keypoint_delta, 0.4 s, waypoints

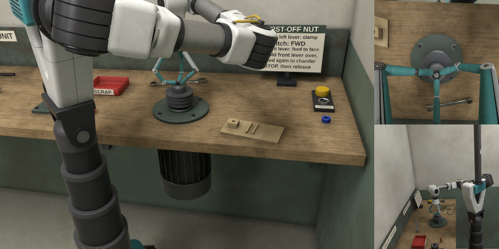R -58 518 1098, 1 100 0, -75 0 66, 15, tips 0 -14 167, 12 7 166, -11 7 167. Base. Camera 598, -3 51 86, 100 6 0

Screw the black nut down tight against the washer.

R501499500504501500494501502t500498500i501501501m498501501 B500500500
